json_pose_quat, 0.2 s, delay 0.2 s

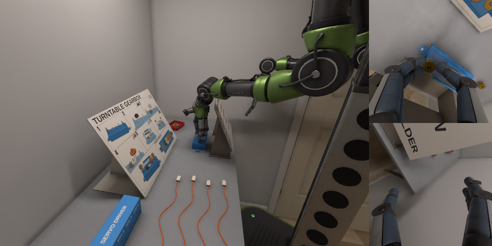R 356 -146 172, 68 19 -71, 68 18 71, 126, tips 0 -75 146, 12 74 147, -12 74 147. L 401 160 83, 0 0 -100, 87 -49 0, 20, tips 0 18 145, 12 -18 147, -12 -19 147. Base. Camera -22 749 443, 61 -69 -39, -75 -66 1
{"right": {"position": [0.356, -0.146, 0.172], "rotation": [0.231, 0.563, 0.733, 0.304], "gripper": 0.126, "thumb": [0.000, -0.075, 0.146], "index": [0.012, 0.074, 0.147], "middle": [-0.012, 0.074, 0.147]}, "left": {"position": [0.401, 0.160, 0.083], "rotation": [0.001, -0.863, -0.505, -0.002], "gripper": 0.020, "thumb": [0.000, 0.018, 0.145], "index": [0.012, -0.018, 0.147], "middle": [-0.012, -0.019, 0.147]}, "base": [0.000, 0.000, 0.000]}

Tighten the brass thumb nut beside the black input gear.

{"left": {"rotation": [0.001, -0.875, -0.484, -0.002], "gripper": 0.001, "thumb": [0.000, 0.008, 0.142], "index": [0.012, -0.010, 0.144], "middle": [-0.012, -0.011, 0.144]}}
